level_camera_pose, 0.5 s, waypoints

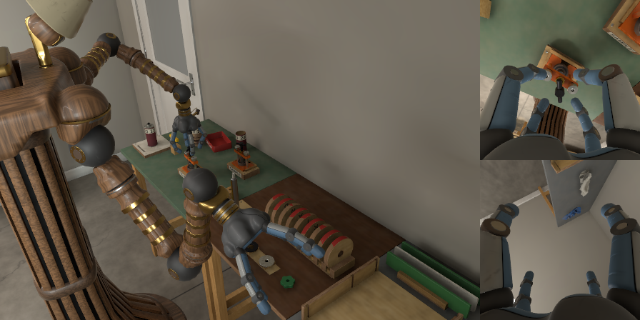R 55 700 670, 66 57 -49, 55 -81 -21, 195, tips 0 -110 179, 109 0 179, 0 109 179, -109 0 179. L -315 968 1786, -1 100 0, 94 1 33, 78, tips 0 49 179, 49 0 179, 0 -49 179, -48 0 179. Base. Camera 1131, -4 51 86, 100 7 0
R514675418566557451555419479195t500500500i500500500m500500500r500500500 L421742697499600500594501533078t500500500i500500500m500500500r500500500 B500500500

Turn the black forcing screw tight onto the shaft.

R514675417 L420743699503599490594500533080t500501500i502500500m500499500r499500500
